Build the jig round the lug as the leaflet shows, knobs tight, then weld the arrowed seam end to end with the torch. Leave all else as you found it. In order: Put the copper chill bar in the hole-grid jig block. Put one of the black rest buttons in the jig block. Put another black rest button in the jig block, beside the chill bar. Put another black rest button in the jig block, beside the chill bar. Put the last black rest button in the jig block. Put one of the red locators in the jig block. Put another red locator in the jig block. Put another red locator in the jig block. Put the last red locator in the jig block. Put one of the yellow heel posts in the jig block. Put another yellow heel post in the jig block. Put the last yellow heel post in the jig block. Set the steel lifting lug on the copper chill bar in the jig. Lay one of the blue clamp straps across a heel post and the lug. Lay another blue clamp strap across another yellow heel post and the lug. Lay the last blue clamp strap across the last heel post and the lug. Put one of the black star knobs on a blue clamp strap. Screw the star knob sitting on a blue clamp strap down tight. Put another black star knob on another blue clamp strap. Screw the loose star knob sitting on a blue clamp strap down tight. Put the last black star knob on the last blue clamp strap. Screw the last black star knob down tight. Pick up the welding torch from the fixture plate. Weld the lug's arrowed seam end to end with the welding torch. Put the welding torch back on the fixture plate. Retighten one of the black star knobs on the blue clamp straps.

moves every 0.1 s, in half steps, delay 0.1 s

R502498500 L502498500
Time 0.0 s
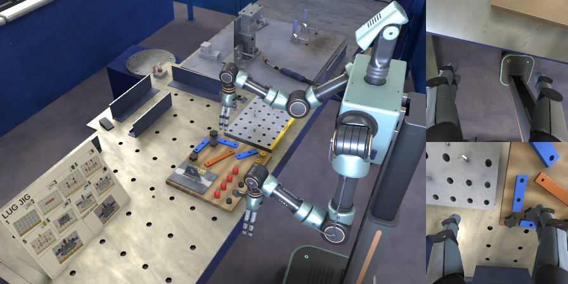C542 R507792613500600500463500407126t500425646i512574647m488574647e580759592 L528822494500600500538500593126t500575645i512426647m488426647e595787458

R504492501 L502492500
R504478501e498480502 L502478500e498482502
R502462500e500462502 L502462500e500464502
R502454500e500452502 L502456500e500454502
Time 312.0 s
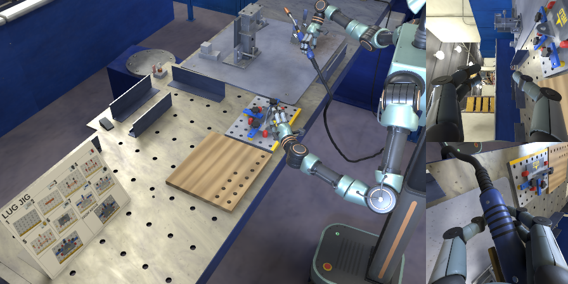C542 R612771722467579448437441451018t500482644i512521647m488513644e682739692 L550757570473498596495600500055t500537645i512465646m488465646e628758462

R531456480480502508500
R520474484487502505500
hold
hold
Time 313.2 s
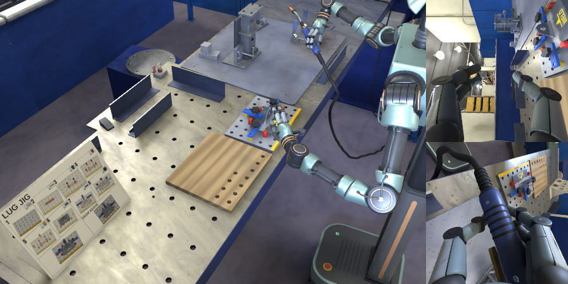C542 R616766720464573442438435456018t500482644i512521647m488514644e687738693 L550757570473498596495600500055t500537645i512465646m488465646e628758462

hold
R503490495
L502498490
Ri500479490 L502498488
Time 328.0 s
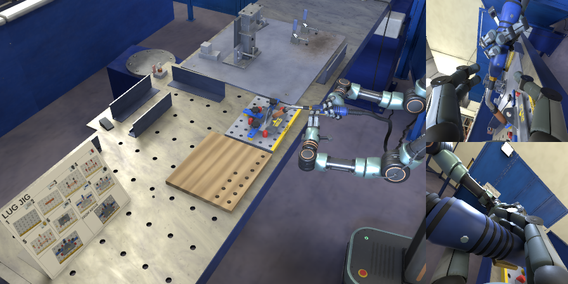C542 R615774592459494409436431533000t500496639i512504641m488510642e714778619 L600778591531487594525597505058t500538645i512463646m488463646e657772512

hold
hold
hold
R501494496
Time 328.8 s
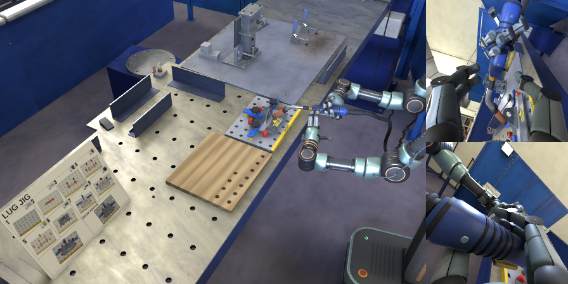C542 R615774592459494409436431533000t500496639i512504641m488510642e714778619 L600778591531487594525597505058t500538645i512463646m488463646e657772512

L506498501500496500500
L509500506500492500500
L513500515500488498500
L513498525502486498500
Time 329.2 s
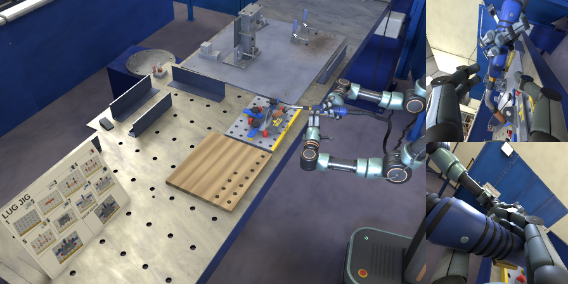C542 R615774592459494409436431533000t500496639i512504641m488510642e714778619 L601778593526487596525597506058t500538645i512463646m488463646e661773512

L514496533502488498500
L513494537
L513492537
L509492535
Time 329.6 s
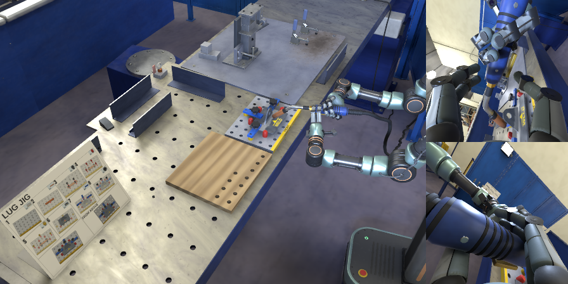C542 R615774592459494409436431533000t500496639i512504641m488510642e714778619 L604777601521486597525596508058t500538645i512463646m488463646e665775517

L506494520
hold
hold
hold
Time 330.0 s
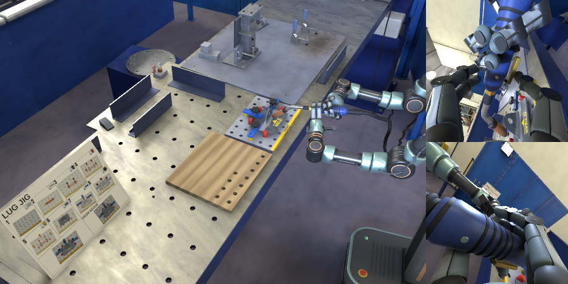C542 R615774592459494409436431533000t500496639i512504641m488510642e714778619 L604777604521486597525596508058t500538645i512463646m488463646e666774519

hold
Lt500496500i500504500m500504500
Lt500495500i500505500m500505500
Lt500495500
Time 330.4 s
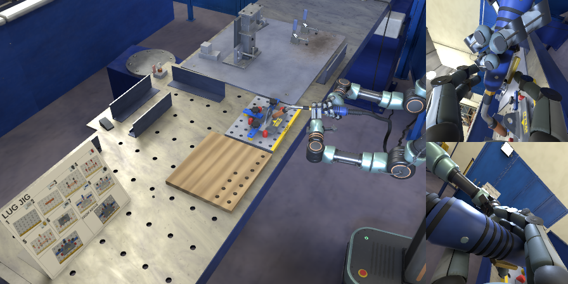C542 R615774592459494409436431533000t500496639i512504641m488510642e714778619 L604777604521486597525596508053t500536645i512466646m488466646e666774519

Lt500501500i500505500m500505500
Lt500501500i500505500m500505500
hold
Li500505500m500499500
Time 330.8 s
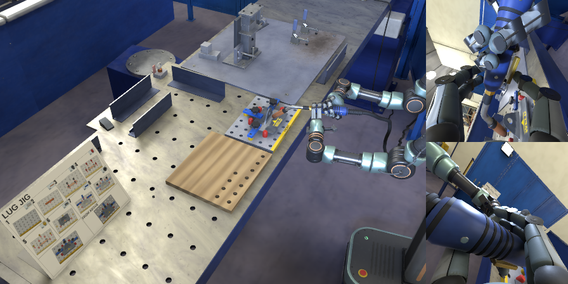C542 R615774592459494409436431533000t500496639i512504641m488510642e714778619 L604777604521486597525596508049t500536646i512471646m488470646e666774519

Li500505500
hold
Li500499500
Lt500497500i500501500m500503500
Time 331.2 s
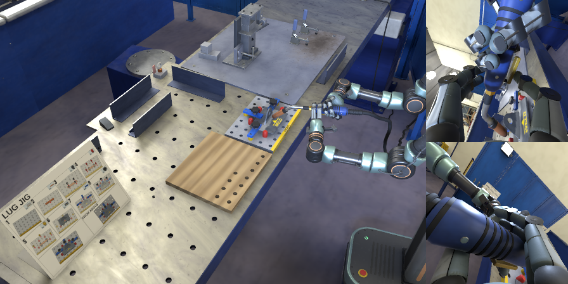C542 R615774592459494409436431533000t500496639i512504641m488510642e714778619 L604777604521486597525596508049t500536646i512473647m488468646e666774519

hold
hold
Lt500497500i500503500
hold
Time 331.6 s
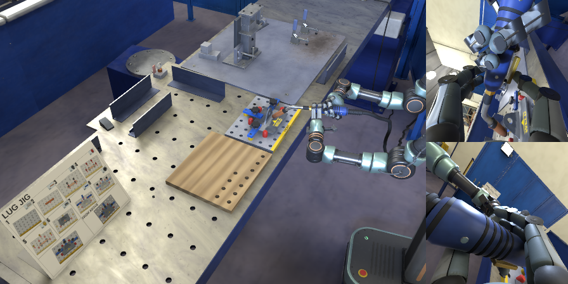C542 R615774592459494409436431533000t500496639i512504641m488510642e714778619 L604777604521486597525596508047t500536646i512473647m488470647e666774519

Lt500497499
hold
Lt500495499i500504499m500504499
L503494496t500486497i500511497m500511498
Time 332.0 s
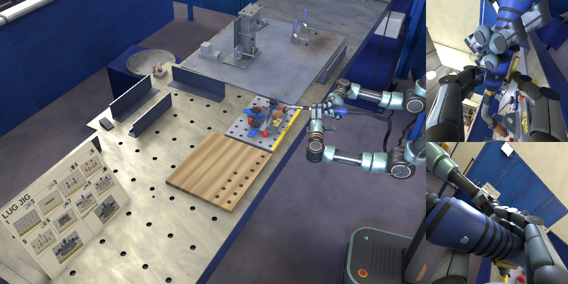C542 R615774592459494409436431533000t500496639i512504641m488510642e714778619 L604777604521486597525596508046t500535645i512474647m488470647e666774519

L501492496t500477493i500518494m500518495
Lt500474491i500520493m500520494
Lt500477493i500518494m500518495
Lt500477493i500518494m500518495
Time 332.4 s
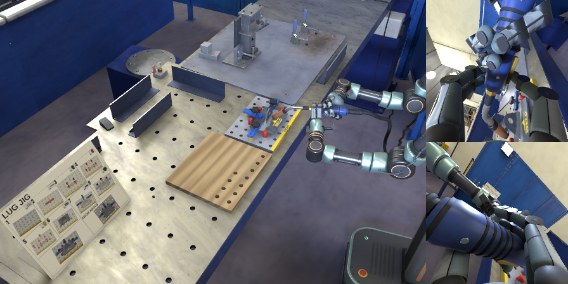C542 R615774592459494409436431533000t500496639i512504641m488510642e714778619 L604776604521486597525596508038t500531644i512477646m488473646e666774519

Lt500478494
Lt500479494i500517495m500516496
Lt500480494i500516495
Li500515495m500515496
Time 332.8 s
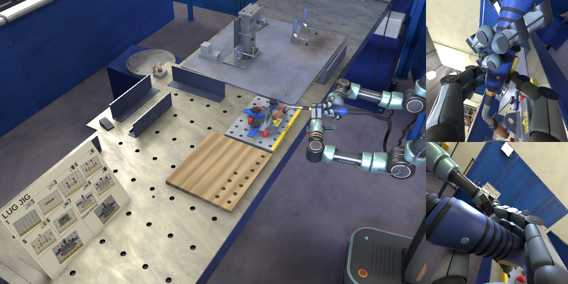C542 R615774592459494409436431533000t500496639i512504641m488510642e714778619 L604776604521486597525596508038t500531645i512477646m488474646e666774519

Lt500481495i500515496m500514496
Li500514496
Lt500482496
Lm500513497
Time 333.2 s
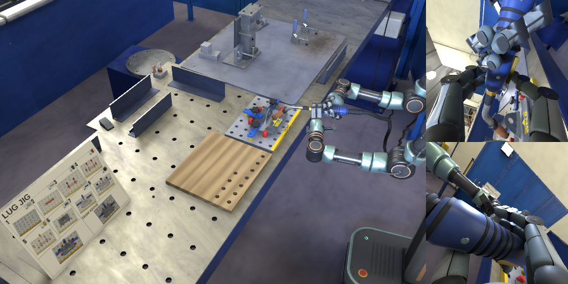C542 R615774592459494409436431533000t500496639i512504641m488510642e714778619 L604776604521486597525596508039t500531645i512477646m488474646e666774519

R497498495500508492500 L501502496
R495504495500510492500 L497506495500502500500t500483495i500513496
R491508492500510492500 L495512495498504500500t500484496m500512497
R487512491498512491500 L491514494498506500500t500485496i500512496
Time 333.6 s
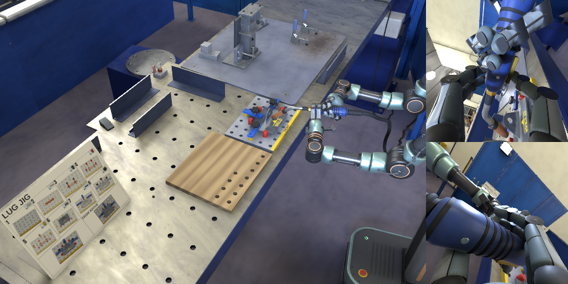C542 R614776592457494410437431535000t500496639i512504641m488510643e714778618 L603778604523487597526596507039t500531645i512477646m488474646e664774519

R485514491498514491500 L489518494498508502500m500511497
R485516491498514491500t500509497m500488496 L489520496498508502500
R485516491498514491500 L489520496496508499500t500486497i500511497
R485516491498514491500 L491518494496508499500
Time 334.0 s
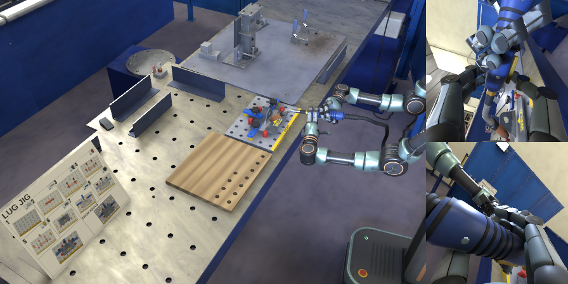C542 R610780591452492412439432540000t500496639i512504641m488510643e714778616 L600783603528489595526597504039t500531645i512477646m488474646e657770520

R486514489498514491500 L491516494498508500500
R486512489496514491500 L491516494498506500500
R487508491495512493500 L493512496498506500500
R491504492498512491500 L496508497
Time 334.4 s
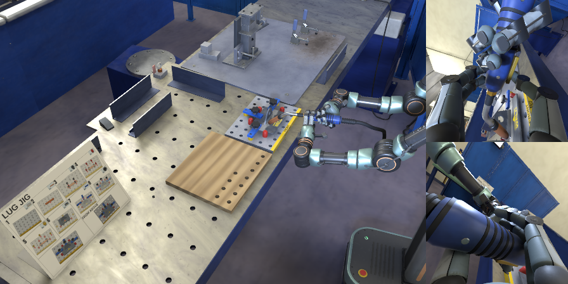C542 R607784590448490415441432544000t500496639i512504641m488510643e713778615 L598787603533490594527596501039t500531645i512477646m488474646e650766521

R495500495 L500502498500502502500
hold
hold
hold
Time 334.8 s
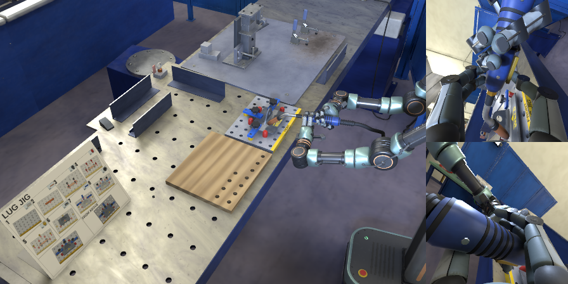C542 R607785590447491416441432544000t500496639i512504641m488510643e713778615 L598788603534490594526597501039t500531645i512477646m488474646e649765522

hold
hold
hold
hold
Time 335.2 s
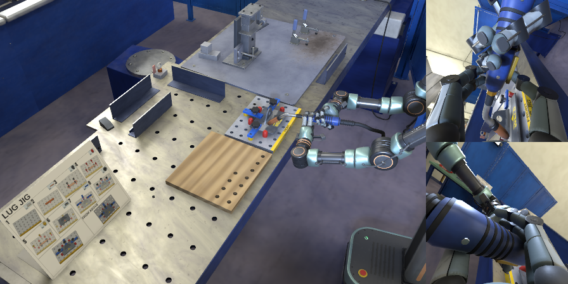C542 R607785590447491416441432544000t500496639i512504641m488510643e713778615 L598788603534490594526597501039t500531645i512477646m488474646e649765522

hold
hold
Rt500509496m500487494
hold
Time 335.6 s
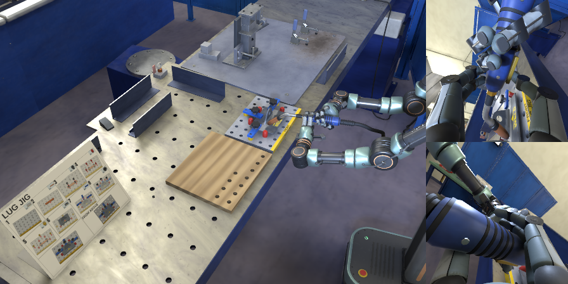C542 R607785590447491416441432544000t500496639i512504641m488510643e713778615 L598788603534490594526597501039t500531645i512477646m488474646e649765522

hold
R498498502 L501500504
R494502509 L500504510
R492506509 L496508511
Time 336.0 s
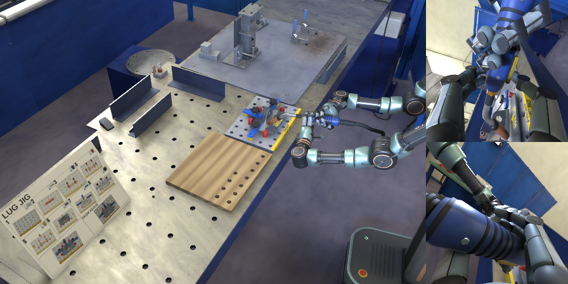C542 R607785591447491416441432544000t500496639i512504641m488509643e713778616 L597788604534490594526597501039t500532645i512477646m488474646e647764523

R491506504 L497508505
L500502500
hold
L505494497
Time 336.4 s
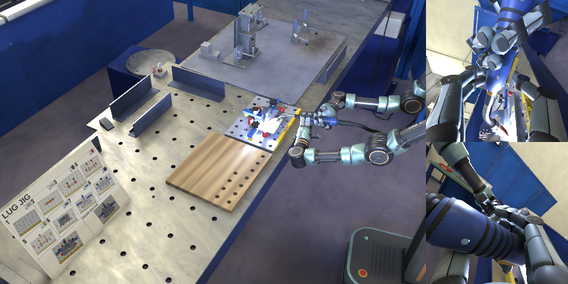C542 R605787592447491416441432545000t500496639i512504641m488509643e712777617 L596790605534490594526597501039t500532645i512477646m488474646e645762524

R501494496 L506496499
R500494498
R500494500 L506496501
R500494500
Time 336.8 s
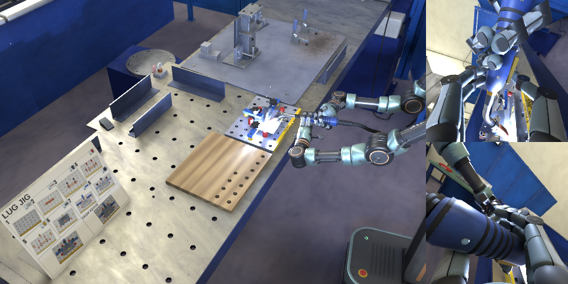C542 R606787593447491416441432545000t500496639i512504641m488509642e712778617 L597790605534490594526597501039t500532645i512477646m488474646e645762524

L506496501
R502494498
L506496499
R500494498 L506496499
